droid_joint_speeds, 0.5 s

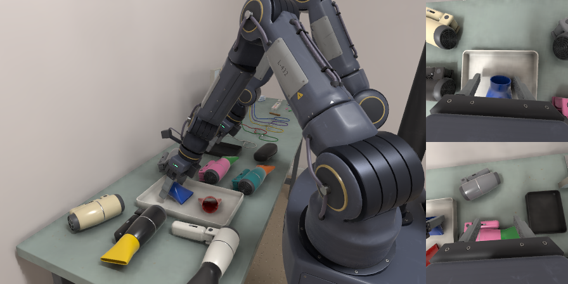R joints -25 36 -34 123 -5 -5 2, 487 -219 99, 50 0 -86, 0 -100 0, 74. L joints -48 66 -28 96 -32 20 60, 516 11 30, 38 14 -91, 0 -99 -15, 74. Torso joints 537. Base. Camera 120 627 479, 37 -85 -38, -91 -41 4

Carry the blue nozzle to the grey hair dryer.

[-0.01, 0.00, 0.00, 0.00, 0.01, 0.00, 0.00, 0.33, -0.12, -0.27, 0.02, 0.13, 0.02, 0.17, -0.05, 0.33, 0.000, 0.000, 0.000, 0.000]
